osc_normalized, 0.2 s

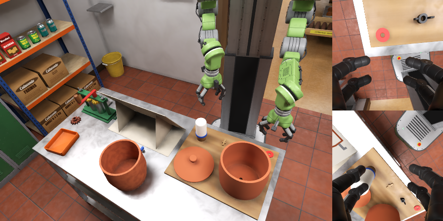R 366 -124 199, 2 -3 -100, -66 75 -4, 74, tips 18 -46 147, 18 45 146, -18 45 146, -18 -45 146. L 434 184 97, 0 0 -100, -30 -95 0, 55, tips 18 36 136, 18 -36 136, -18 -36 136, -18 36 136. Base. Camera 1149 54 936, -62 -34 -70, -36 92 -14

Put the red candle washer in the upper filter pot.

[0.013, -0.009, -0.006, 0.003, 0.003, 0.000, -0.18, 0.000, 0.000, 0.000, 0.000, 0.000, 0.000, 0.000, 0.000, 0.000, 0.000, 0.000, 0.000, 0.012, -0.008, -0.004, 0.002, 0.003, 0.000, 0.12, 0.000, 0.000, 0.000, 0.000, 0.000, 0.000, 0.000, 0.000, 0.000, 0.000, 0.000, 0.000, 0.242, -0.219, 0.119]
